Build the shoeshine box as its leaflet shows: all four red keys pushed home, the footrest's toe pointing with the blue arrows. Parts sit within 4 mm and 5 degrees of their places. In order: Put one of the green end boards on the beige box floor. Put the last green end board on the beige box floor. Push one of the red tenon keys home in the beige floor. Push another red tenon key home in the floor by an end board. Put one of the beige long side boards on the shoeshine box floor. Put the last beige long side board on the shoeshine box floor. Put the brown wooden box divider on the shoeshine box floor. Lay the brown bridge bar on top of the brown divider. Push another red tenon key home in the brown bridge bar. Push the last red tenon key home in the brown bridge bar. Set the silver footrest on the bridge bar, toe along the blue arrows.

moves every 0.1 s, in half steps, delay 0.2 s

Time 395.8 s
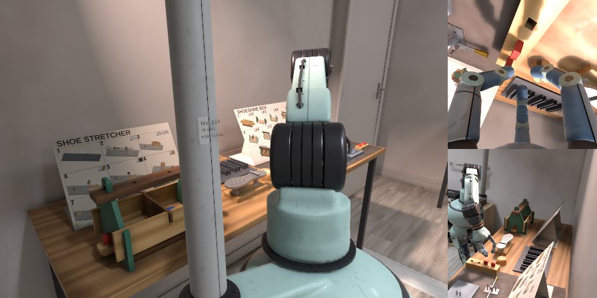C517 R568599549474593527425499433029t500478646i519511646m480511647e558508456

hold
hold
hold
hold
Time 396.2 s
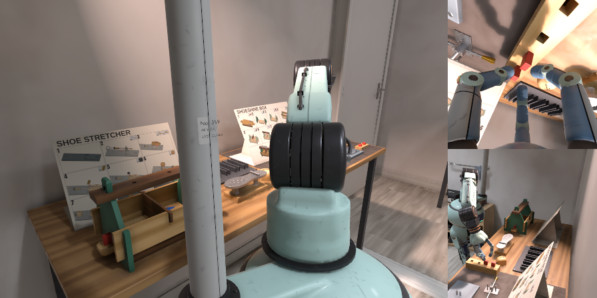C517 R569600550474593528426499433029t500478646i519511646m480511647e559509457

R495522496499502498500
R493540492500502496500
R495544496
R499532498
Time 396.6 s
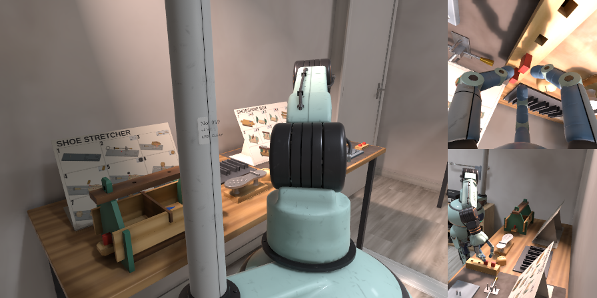C517 R569605550476593528425500434029t500478646i519511646m480511647e558510457

R500518500
hold
R500502500
Rt500504501i497498501m504498500
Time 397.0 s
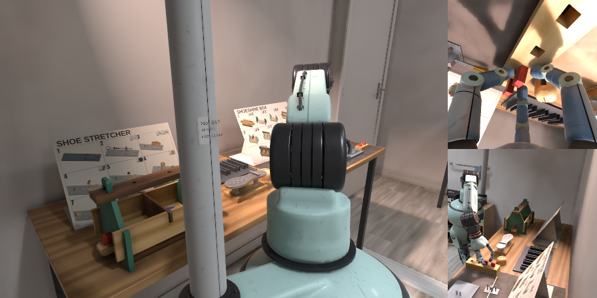C517 R569609549476593528425501434028t500478646i519511646m480511647e558512458

hold
Rt500505500i497498501m505498500
Rt500506500i496497500m505497500
Rt500506500i496497500m505497500
Rt500501500i496497500m505497500
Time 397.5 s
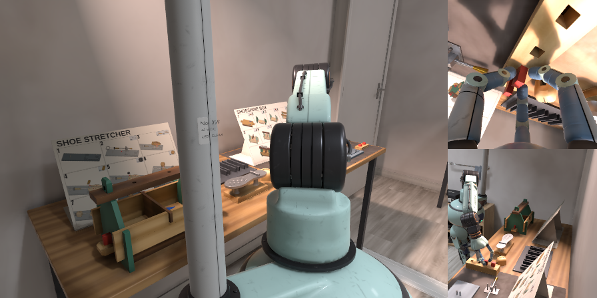C517 R569609549476593528425501434020t500482647i515509647m484509647e558512458

Rt500509495i489493494m511493494
Rt500519489i479487485m521487485
R500496500t500527483i473483477m527483477
R498476501i480484482m520483482
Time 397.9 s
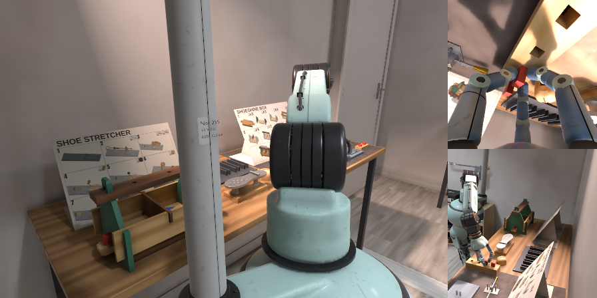C517 R569609549476593528425501434011t500484647i509507646m491508646e558512458

R497454502t500527484i478484481m522483481
R497444502t500525485
R497450502
R498472501
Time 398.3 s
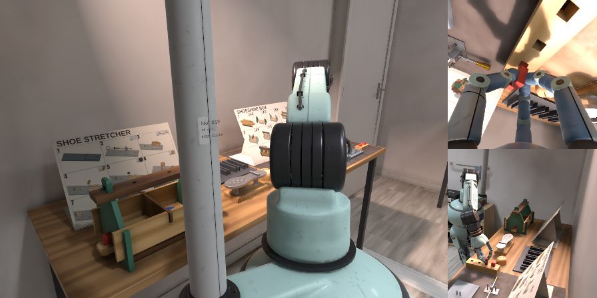C517 R568603550476593528425501434006t500485646i505507643m495507643e557507457

hold
hold
hold
hold
R482478485494506506500
